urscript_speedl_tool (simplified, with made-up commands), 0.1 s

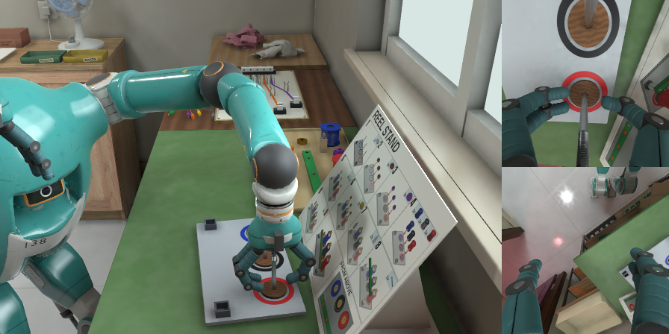R -353 348 617, 0 100 0, 54 0 84, 126, tips 0 -75 146, 12 74 147, -12 74 147. L 32 604 718, 0 100 0, 99 0 15, 41, tips 0 29 130, 12 -29 131, -12 -29 131. Base. Camera 628, -1 46 89, 100 2 0

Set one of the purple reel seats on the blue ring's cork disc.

right: speedl(in_tool([0.000, 0.000, 0.000, 0.00, 0.00, 0.00]), a=5)
right: rq_move(0)
right: set_thumb([0.000, 0.000, 0.000])
right: set_index([0.000, 0.000, 0.000])
right: set_middle([0.000, 0.000, 0.000])
left: speedl(in_tool([0.000, 0.000, -0.127, 0.00, 0.00, 0.00]), a=5)
left: rq_move(154)
left: set_thumb([0.000, 0.000, 0.000])
left: set_index([0.000, 0.000, 0.000])
left: set_middle([0.000, 0.000, 0.000])
set_base([0.000, 0.000, 0.00])
